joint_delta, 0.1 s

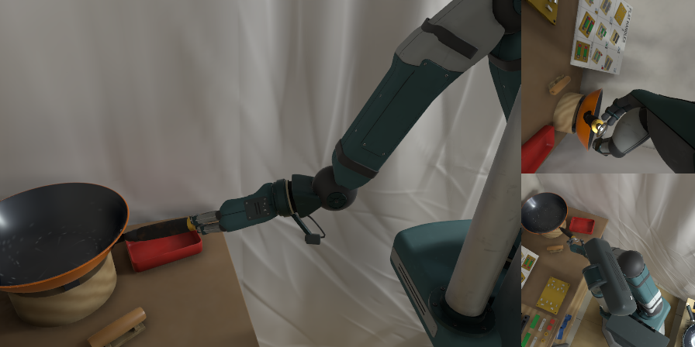R joints -81 19 135 -48 -60, 167 541 1010, 62 59 -51, -58 79 21, 35, tips 15 22 124, 24 72 125, 7 72 125. Torso joints 611. Base. Camera -425 505 1468, 85 -8 -52, -9 -100 1

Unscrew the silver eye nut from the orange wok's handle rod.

R516495497501756501t500500500i500500500m500500500 B500500500
